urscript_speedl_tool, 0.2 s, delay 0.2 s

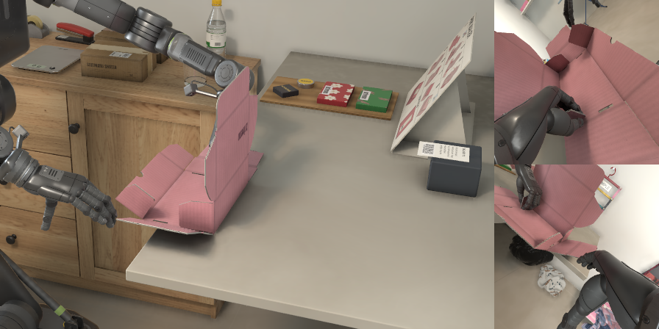R -286 785 1266, 28 96 4, 96 -28 -6, 96, tips 14 -28 116, 21 106 124, 4 106 125, -12 107 122, -28 103 103. L -25 823 1547, 8 100 -3, 20 1 98, 0, tips 14 -40 125, 21 -52 124, 4 -53 125, -13 -53 121, -28 -52 110. Base. Camera 1680, 2 46 89, 100 -4 0

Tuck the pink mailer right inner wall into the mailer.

speedl(in_tool([-0.038, 0.005, 0.113, -0.12, 0.23, -0.11]), a=5) # right
rq_move(0) # right
set_thumb([0.000, 0.000, 0.000]) # right
set_index([0.000, 0.000, 0.000]) # right
set_middle([0.000, 0.000, 0.000]) # right
set_ring([0.000, 0.000, 0.000]) # right
set_little([0.000, 0.000, 0.000]) # right
speedl(in_tool([0.000, 0.000, 0.000, 0.00, 0.00, 0.00]), a=5) # left
rq_move(255) # left
set_thumb([0.000, 0.000, 0.000]) # left
set_index([0.000, 0.000, 0.000]) # left
set_middle([0.000, 0.000, 0.000]) # left
set_ring([0.000, 0.000, 0.000]) # left
set_little([0.000, 0.000, 0.000]) # left
set_base([0.000, 0.000, 0.00])
